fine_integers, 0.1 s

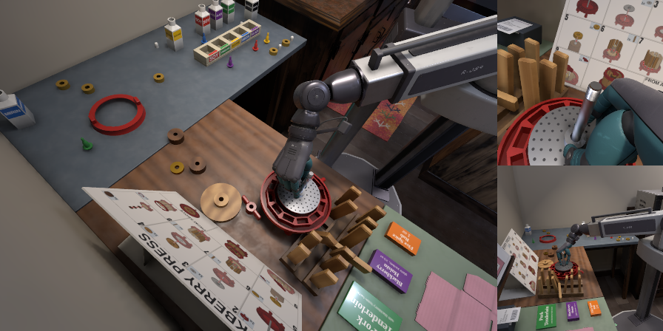R 457 -384 101, 12 40 -91, 95 -33 -2, 4, tips 15 29 121, 15 64 123, 7 32 76, -8 29 72, -16 29 63. Base. Camera 775 -471 641, -53 -9 -85, -33 94 10
45721,-38365,10148,-23117,-16407,-4883,449,1490,2857,12145,1541,6442,12252,680,3171,7619,-842,2890,7165,-1604,2934,6261,0,0,0

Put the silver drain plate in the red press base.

45635,-38375,7671,-23150,-16413,-4840,0,1624,4062,11838,1706,5287,12067,674,3160,7593,-864,2878,6915,-1532,2941,6425,4,3,3
